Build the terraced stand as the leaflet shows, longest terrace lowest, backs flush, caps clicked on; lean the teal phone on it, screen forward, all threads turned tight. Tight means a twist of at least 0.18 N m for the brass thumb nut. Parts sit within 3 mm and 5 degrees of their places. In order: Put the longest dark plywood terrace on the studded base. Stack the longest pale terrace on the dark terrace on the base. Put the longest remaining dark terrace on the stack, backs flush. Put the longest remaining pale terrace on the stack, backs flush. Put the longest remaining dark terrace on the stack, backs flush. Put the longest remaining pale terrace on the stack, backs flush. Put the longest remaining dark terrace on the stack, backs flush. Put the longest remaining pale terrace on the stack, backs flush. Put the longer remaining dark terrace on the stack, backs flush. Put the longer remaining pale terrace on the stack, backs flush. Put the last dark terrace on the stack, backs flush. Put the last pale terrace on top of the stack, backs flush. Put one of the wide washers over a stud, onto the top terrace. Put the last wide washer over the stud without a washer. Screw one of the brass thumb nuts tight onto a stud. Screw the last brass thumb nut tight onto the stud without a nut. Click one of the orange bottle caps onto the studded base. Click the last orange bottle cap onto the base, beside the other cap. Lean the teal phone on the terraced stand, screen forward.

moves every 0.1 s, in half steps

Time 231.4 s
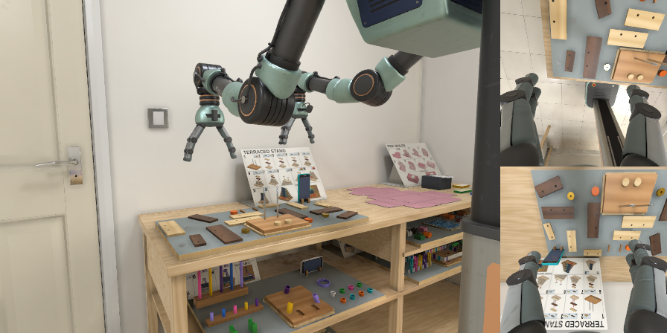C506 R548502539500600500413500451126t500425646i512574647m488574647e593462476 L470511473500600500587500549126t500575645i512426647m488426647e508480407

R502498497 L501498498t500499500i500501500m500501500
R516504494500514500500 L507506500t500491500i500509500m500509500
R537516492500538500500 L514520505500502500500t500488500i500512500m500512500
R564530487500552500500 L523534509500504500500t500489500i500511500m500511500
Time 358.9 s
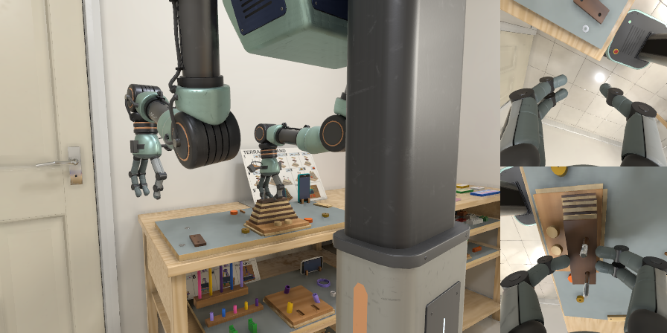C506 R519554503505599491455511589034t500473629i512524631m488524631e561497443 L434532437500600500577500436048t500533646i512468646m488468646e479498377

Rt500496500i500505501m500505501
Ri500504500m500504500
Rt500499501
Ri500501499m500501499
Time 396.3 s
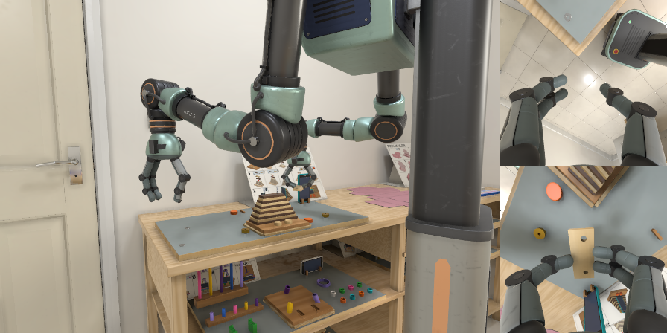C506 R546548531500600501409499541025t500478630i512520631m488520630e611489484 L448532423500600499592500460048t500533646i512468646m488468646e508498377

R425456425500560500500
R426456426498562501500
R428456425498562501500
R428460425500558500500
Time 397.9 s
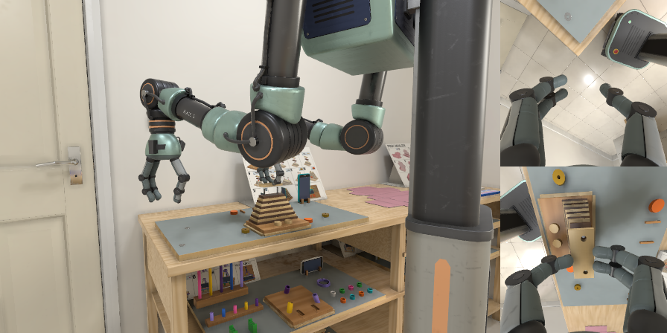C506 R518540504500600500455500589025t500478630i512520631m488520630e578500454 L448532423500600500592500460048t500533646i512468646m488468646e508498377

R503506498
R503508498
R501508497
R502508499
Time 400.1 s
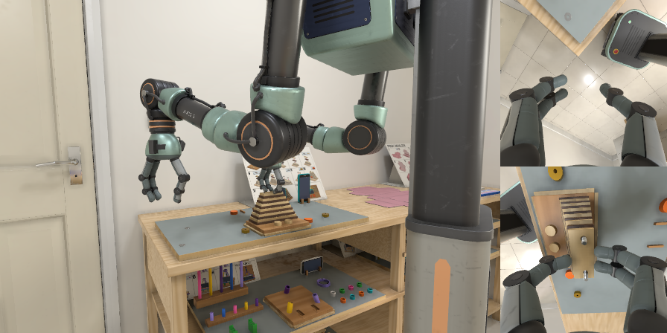C506 R518548504499600500455500589030t500475630i512522631m488522631e580500454 L448532423500600500592500460048t500533646i512468646m488468646e508498377

Rt500498500
hold
hold
Rt500501500
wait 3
Lt500502501i500498501m500498501
Lt500512503i500488503m500488503
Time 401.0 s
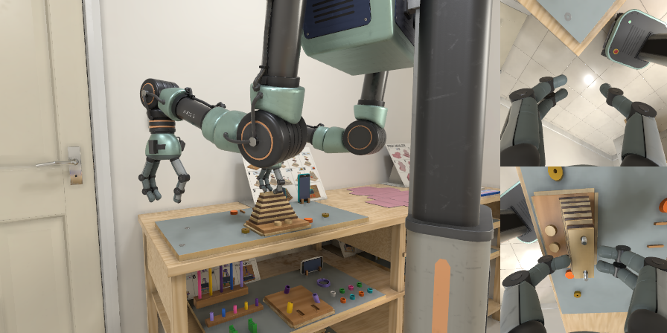C506 R518548504499600500455500589035t500474630i512526631m488525631e580500454 L448532423500600500592500460049t500534646i512468647m488468647e508498377

Lt500527503i500473503m500473503
Lt500533500i500469500m500469500
Lt500528497i500471497m500471497
hold
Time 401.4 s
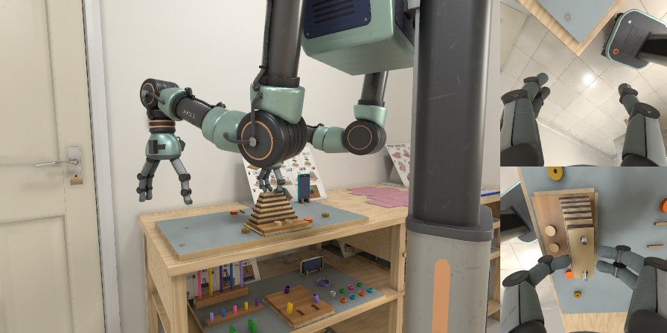C506 R518548504499600500455500589035t500474630i512526631m488525631e580500454 L448532423500600500592500460115t500567648i512435649m488435649e508498377

Lt500509497m500491498
hold
Lt500501500
R502488499 L497498488t500491500i500508500m500508500
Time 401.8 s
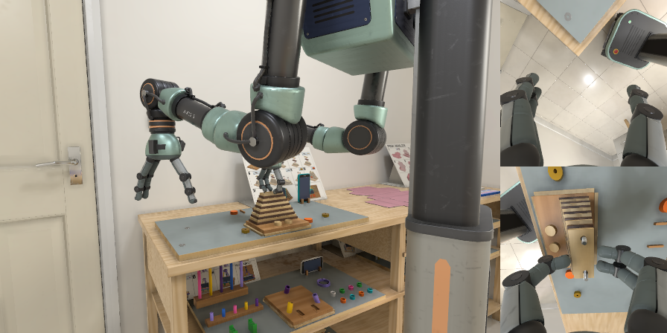C506 R518548504499600500455500589035t500474630i512526631m488525631e580500454 L448532423500600500592500460126t500576645i512427647m488427647e508498377

R502466499 L488498467500498500500t500487500i500512500m500512500
R499450498500492500500 L479498442500494500500t500489499i500511499m500511499
R499448498499474498500 L469498420500494500500t500492499i500510499m500510499
R501458497499456498500 L462500408500496500500t500494500i500511500m500511500
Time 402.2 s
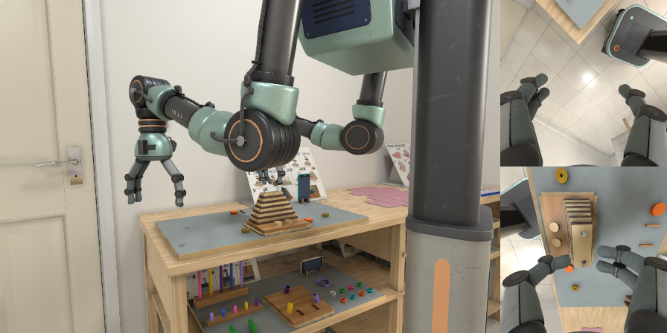C506 R518539504499600499448500585035t500474630i512526631m488525631e578500455 L444532413500600499593500463103t500561645i512441647m488441647e502499365

R501470497500440500500 L458500403502496499500t500494500i500512500m500512500
R501478497502432499500 L460498402502494499500t500494500i500512499m500512499
R502482499502430499500 L463498402500494500500t500493500i500512495m500512495
R502484499500430500500 L463498402500496500500t500492500i500513489m500512489
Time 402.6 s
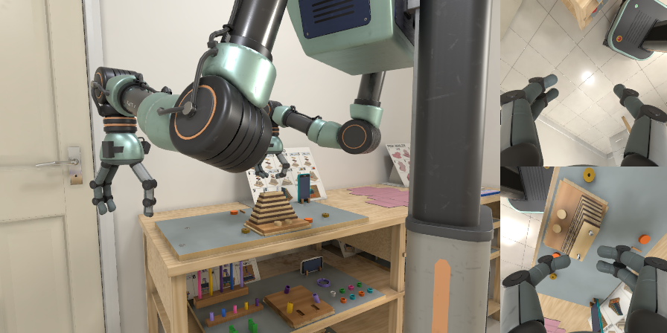C506 R518534504500600500414500552035t500474630i512526631m488525631e577499455 L435532392500600500594500466080t500554645i512456645m488456645e488493336

R503482501500430500500 L461498404500496500500t500491500i500513486m500513486
R503486501500446500500 L462498405500494500500t500491496i500511489m500511489
R503494501500472500500 L461498404t500491492i500510495m500510495
L460498402500496500500t500491488i500509498m500510498
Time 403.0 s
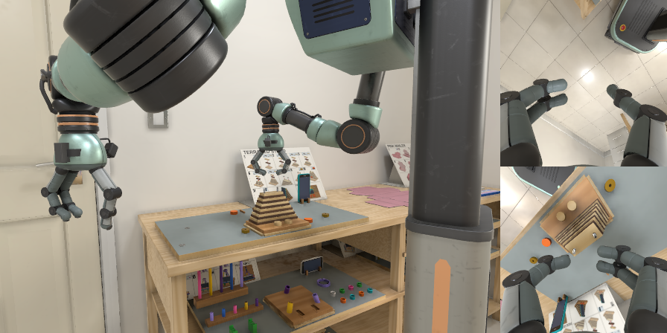C506 R518532504500600500401500516035t500474630i512526631m488525631e576499456 L426532371500600499595500469053t500542642i512472631m488472631e477474310

L462498405503494501500t500488488i500506500m500506500
L466496410501494502500t500490492i500504500m500504500
L471496426500496500500t500492496i500502500m500502500
R503498501 L480496451500496500500t500494499
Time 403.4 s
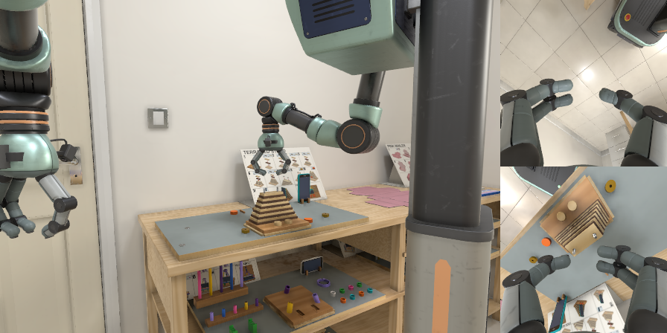C506 R518532503500600500401500516035t500474630i512526631m488525631e576499456 L418532353500600500596500473033t500529630i512478631m488478631e468446297

L490496478t500495500
Lt500496500
Lt500495499i500503499m500503499
Lt500499499i500501499m500501499
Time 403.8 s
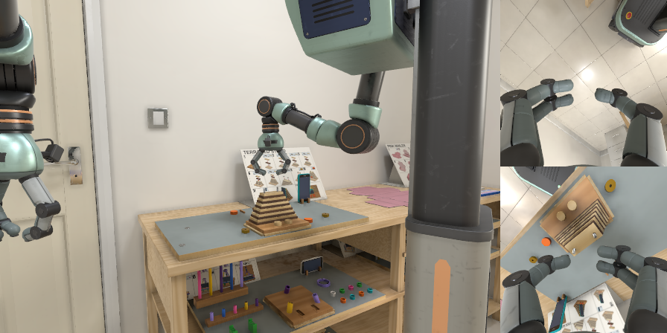C506 R518532504500600500401500516035t500474630i512526631m488525631e576499456 L417532350500600500597500474025t500522629i512480630m488480630e466441296

Lt500499500i500499500m500499500
Li500499501m500499501
R506500501 L504496499
hold
hold
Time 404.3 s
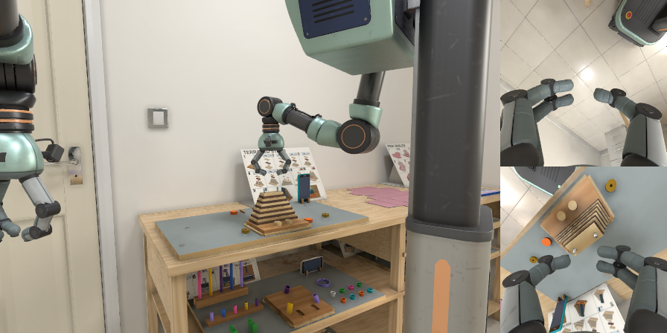C506 R518532504500600500401500516035t500474630i512526631m488525631e576499456 L417532350500600500597500474026t500522629i512479631m488479631e465440296

L504496499
hold
B500499499
L503498501 B501493494
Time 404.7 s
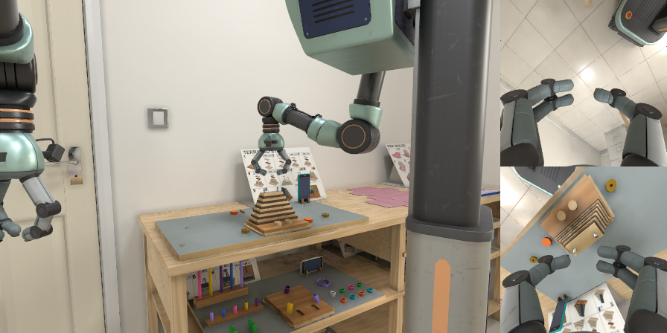C506 R519532504500600500401500516035t500474630i512526631m488525631e577499456 L417532350500600500597500474026t500522629i512479631m488479631e465439296

B502482483
B504469471
B505457461
B506447451
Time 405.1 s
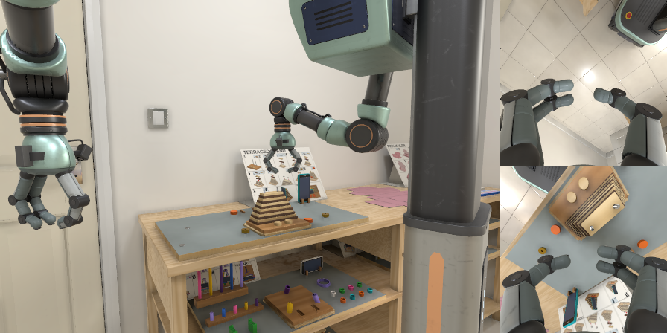C506 R533531516501600500403500524035t500474630i512526631m488525631e588499466 L420533371500600500594500466026t500522629i512479631m488479631e465440314

B506441445
B507436441
B507436441
B506438441
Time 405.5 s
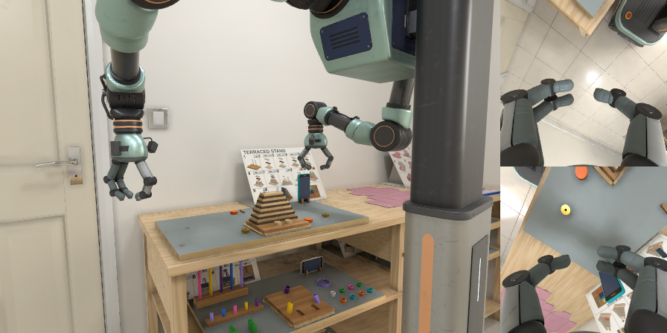C506 R571532543500600500408500540035t500474630i512526631m488525631e615499482 L435532419500600500587500451026t500522629i512479631m488479631e468440354

B505444447
B505449452
B504460462
B503472473
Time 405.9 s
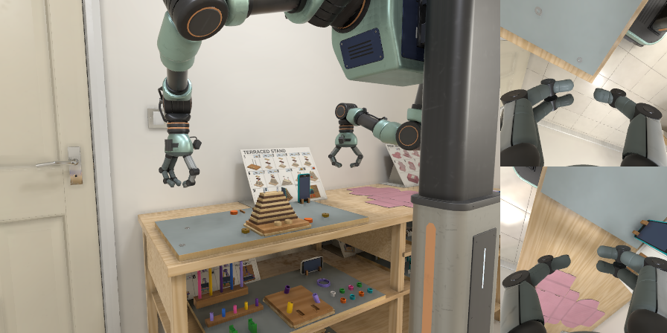C506 R605532558500600499415500553035t500474630i512526631m488525631e639499491 L453532455500600499579500439026t500522629i512479631m488479631e476440386

B502485485
hold
hold
hold
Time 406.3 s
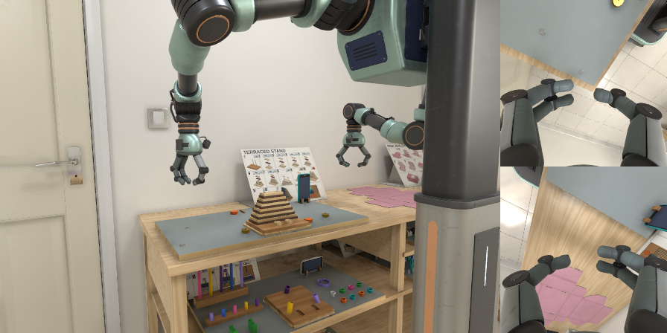C506 R610532560500600500416500555035t500474630i512526631m488525631e644499492 L455532460500600500578500437026t500522629i512479631m488479631e478440392

hold
hold
hold
hold
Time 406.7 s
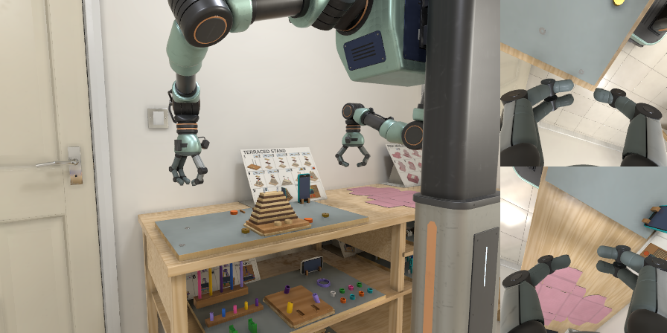C506 R610532560500600500416500555035t500474630i512526631m488525631e644499493 L455532460500600500578500437026t500522629i512479631m488479631e477440391

hold
hold
L497518493
L495540492
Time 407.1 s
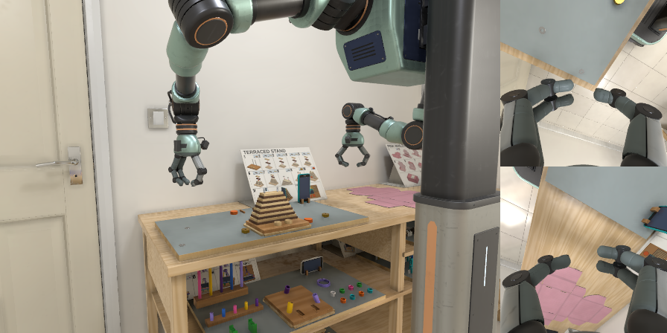C506 R610532560500600500416500555035t500474630i512526631m488525631e644499493 L455534460500600500578500437026t500522629i512479631m488479631e479443391

R504500501 L492564490
L489580488
L488590485
L487596484
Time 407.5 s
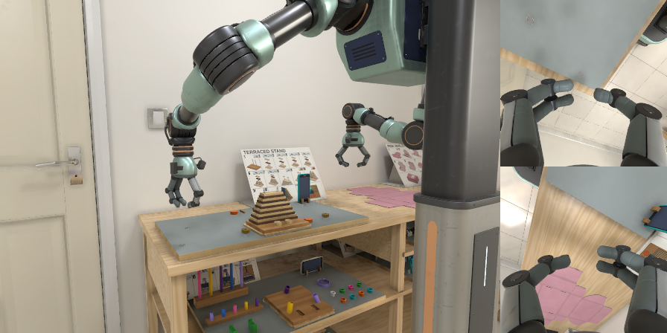C506 R610532560500600500416500555035t500474630i512526631m488525631e644499493 L452550457501600500578499437026t500522629i512479631m488479631e490465393

L487588487
L492578490
L497558493
L501540496
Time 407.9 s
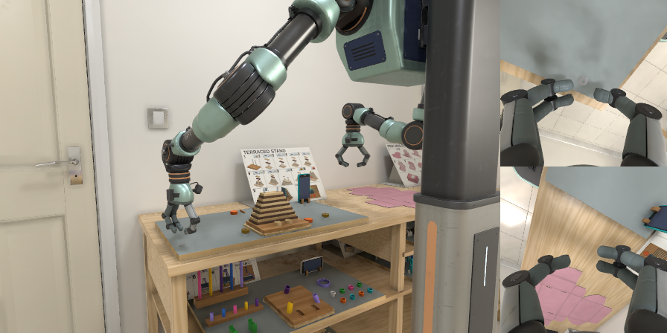C506 R610532560500600500416500555035t500474630i512526631m488525631e644499493 L450567455501600500578499437026t500522629i512479631m488479631e497477400

L501518498
hold
L501498498
hold
hold
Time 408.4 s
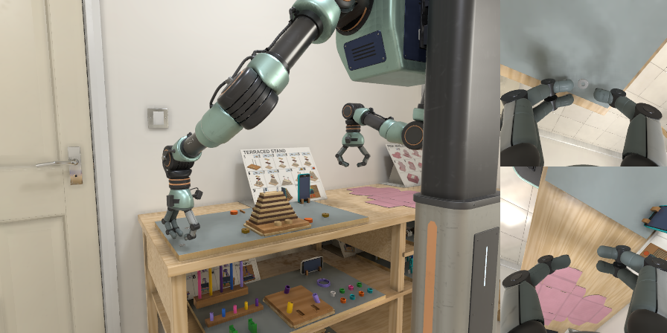C506 R610532560500600500416500555035t500474630i512526631m488525631e644499493 L449570455500600500578500437026t500522629i512479631m488479631e498479401

L503502499
L503506499500502500500
L503508499
L503506499
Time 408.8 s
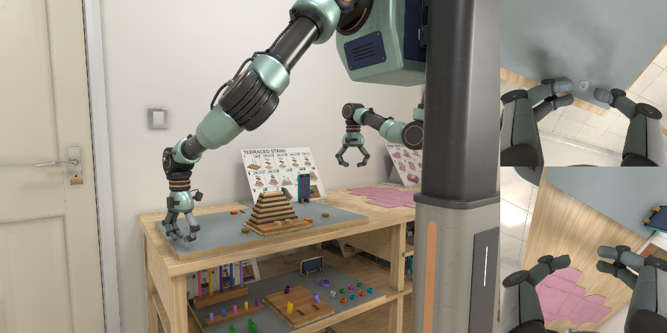C506 R610532560500600500416500555035t500474630i512526631m488525631e644499493 L450571455500600500577500436026t500522629i512479631m488479631e499479402

L503506499
L503506499
L503508499
L503508499
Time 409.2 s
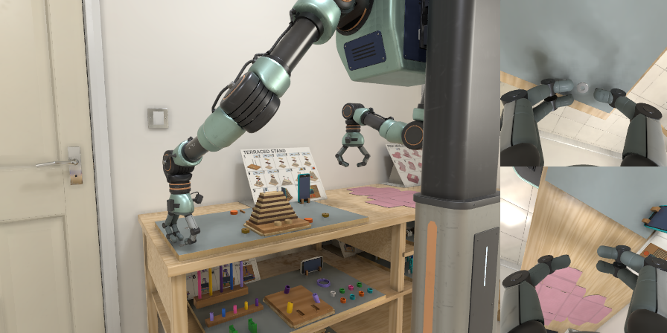C506 R610532560500600500416500555035t500474630i512526631m488525631e644499493 L450573455500600500577500436026t500522629i512479631m488479631e500481403

L501506498
L501506498
L503506499
L503506499
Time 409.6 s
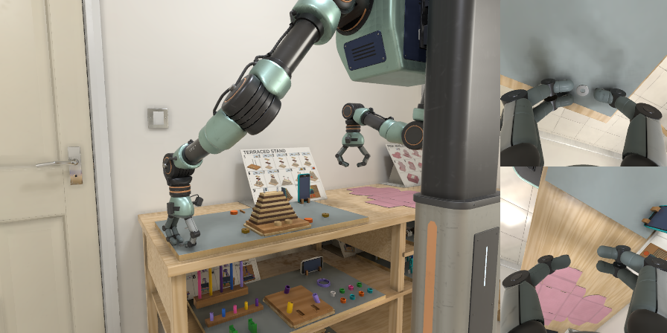C506 R610532560500600500416500555035t500474630i512526631m488525631e644499493 L450575455500600500577500436026t500522629i512479631m488479631e500481405

L503496499
Li500499500m500499500
hold
hold
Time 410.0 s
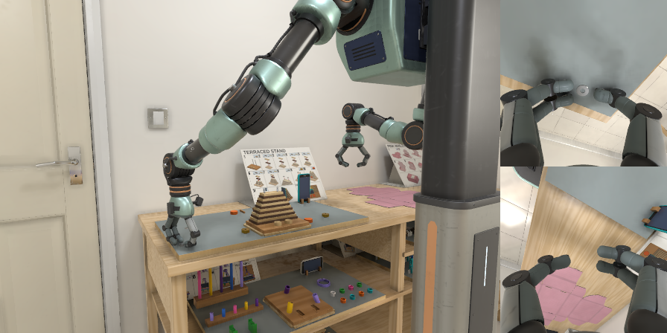C506 R610532560500600500416500555035t500474630i512526631m488525631e644499493 L450575455500600500577500436026t500522629i512479631m488479631e500481404

hold
hold
Lt500495500i500505500m500505500
hold
Li500505500m500505500
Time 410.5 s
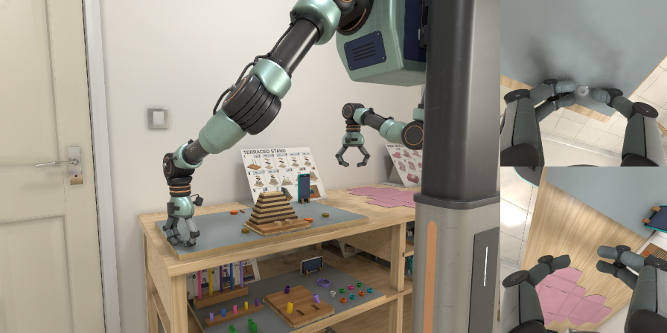C506 R610532560500600500416500555035t500474630i512526631m488525631e644499493 L450575455500600500577500436018t500518629i512483630m488483631e500481404

Lt500497500i500505500m500505500
Li500505500m500505500
Lt500497500i500505500m500505500
Lt500497500i500505500m500505500
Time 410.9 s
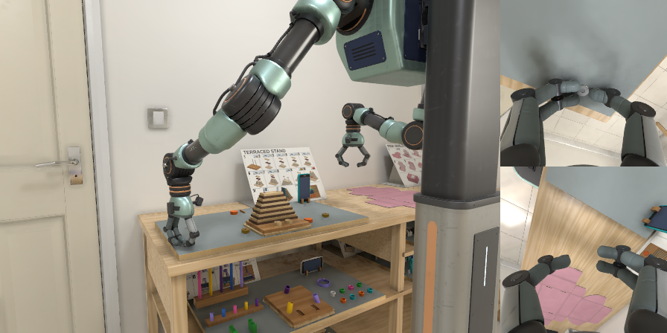C506 R610532560500600500416500555035t500474630i512526631m488525631e644499493 L450575455500600500577500436010t500515630i512488631m488488631e500481404

Lt500496500i500505500m500505500
Lt500501500i500505500m500505500
L503500499i500506499m500506499
Lt500499499i500501499m500501499
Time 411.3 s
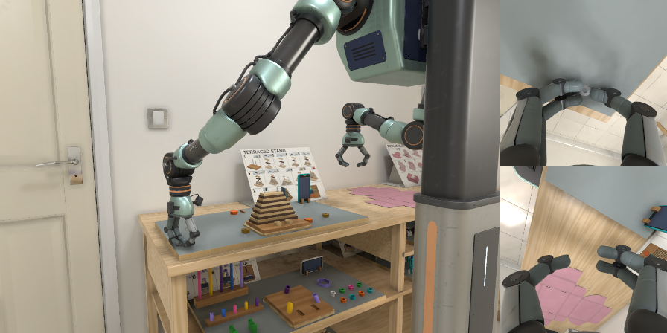C506 R610532560500600500416500555035t500474630i512526631m488525631e644499493 L450575455500600500577500436008t500517630i512492631m488492631e500481405

Lt500495498i500501498m500502498
Lt500494497i500502498
hold
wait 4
L503482499
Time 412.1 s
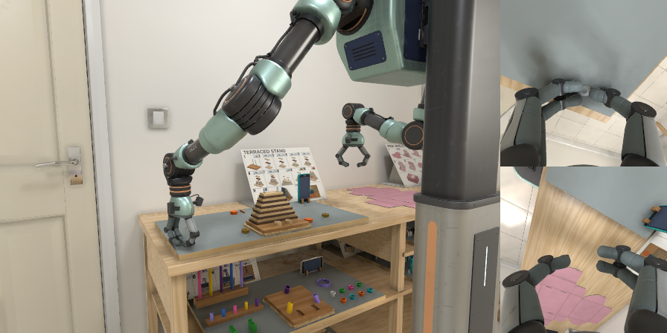C506 R610532560500600500416500555035t500474630i512526631m488525631e644499493 L450575455500600500577500436008t500516630i512491631m488491631e500481405

L508464505
L528450519502502501500
L554446535500504500500
L573446550500506500500
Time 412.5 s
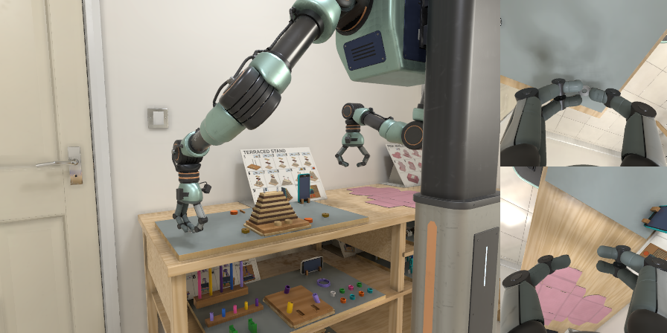C506 R610532560500600500416500555035t500474630i512526631m488525631e644499493 L457565461500600500576500435008t500516630i512491631m488491631e500479399

L582452558500508500500
L587456561500508500500
L587458561501508498500
L587458561501508498500
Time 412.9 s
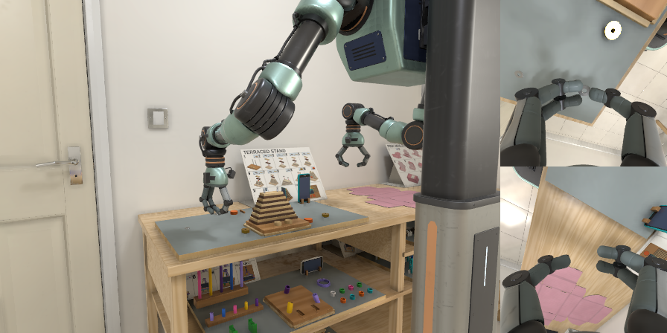C506 R610532560500600500416500555035t500474630i512526631m488525631e644499493 L475556474500600501572501430008t500516630i512491631m488491631e507484401

L585460560500508500500
L587458561500508500500
L587458564500508500500
L587460561498508499500
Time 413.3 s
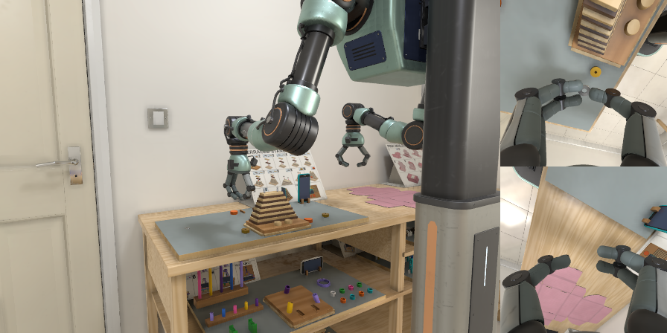C506 R610532560500600500416500555035t500474630i512526631m488525631e644499493 L493547487500600501568501426008t500516630i512491631m488491631e521494411

L588460562500508500500
L582464558500508500500
L576470552500508500500
L556486539500506500500
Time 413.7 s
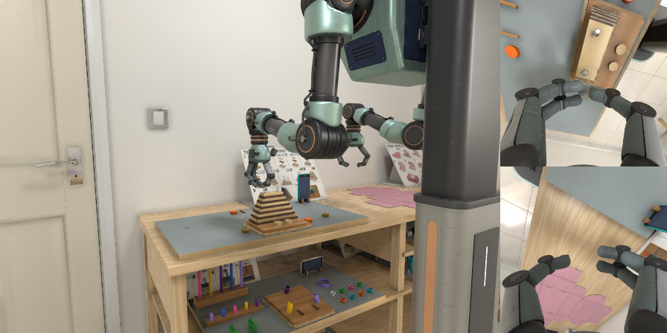C506 R610532560500600500416500555035t500474630i512526631m488525631e644499493 L509541499500600501563501423008t500516630i512491631m488491631e542500428

L535502523
L515504510
L504500501
L499500497
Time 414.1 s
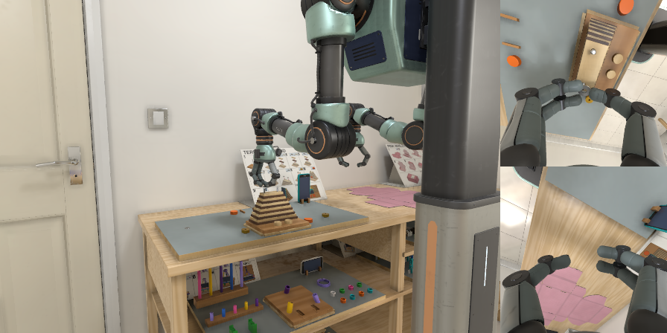C506 R610532560500600500416500555035t500474630i512526631m488525631e644499493 L512541501500600501563501422008t500516630i512491631m488491631e549500432

L501500498
hold
L501500498498502499500
L498504499
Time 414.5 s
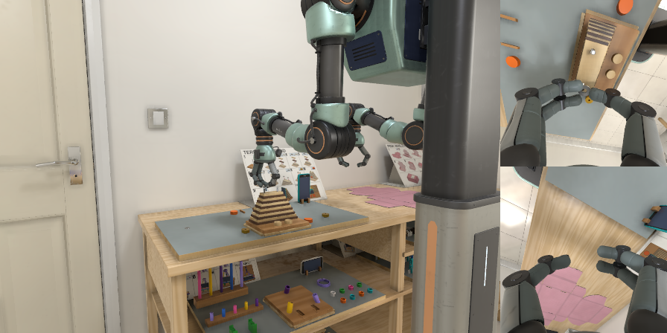C506 R610532560500600500416500555035t500474630i512526631m488525631e644499493 L512542501500600500562500422008t500516630i512491631m488491631e549500432

L498508499
L499510497
L502510497
L501498498
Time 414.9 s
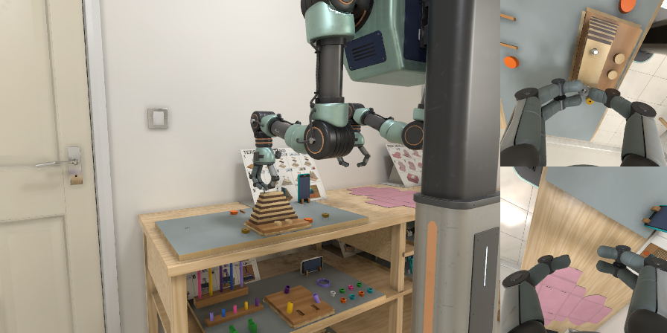C506 R610532560500600500416500555035t500474630i512526631m488525631e644499493 L512544501500600500562500422008t500515630i512491631m488490631e548500432

L502494497
hold
hold
L501498498
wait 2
L501496498
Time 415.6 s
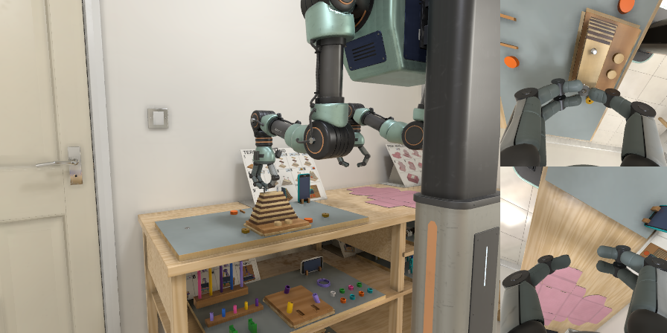C506 R610532560500600500416500555035t500474630i512526631m488525631e644499493 L512543501500600500562500422008t500515630i512491631m488490631e548500432

L501492498
hold
L500496500500498500500
hold
